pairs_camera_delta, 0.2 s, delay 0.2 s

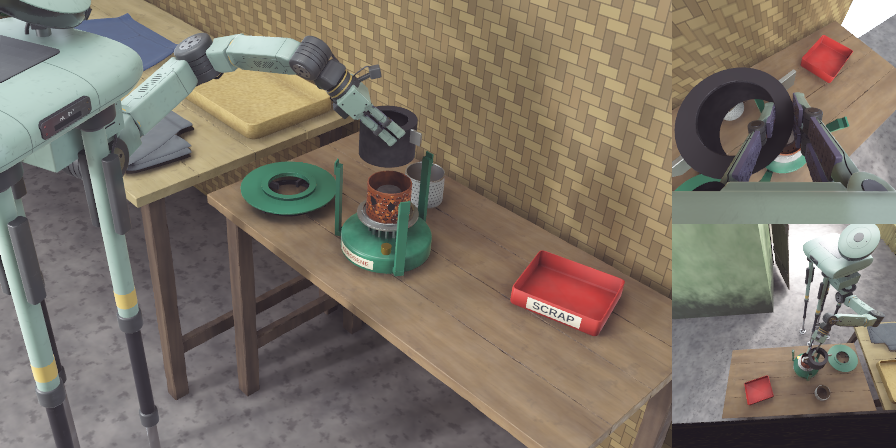R 122 -204 1763, 71 56 42, 6 54 -84, 21. Base. Camera 1901, 2 -82 -58

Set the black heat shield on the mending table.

position x=-1 y=-38 z=+94 rotation rx=+0.6 ry=-8.2 rz=-5.8 grip=-10 | base forward=+0 left=+0 turn_left=+0.0
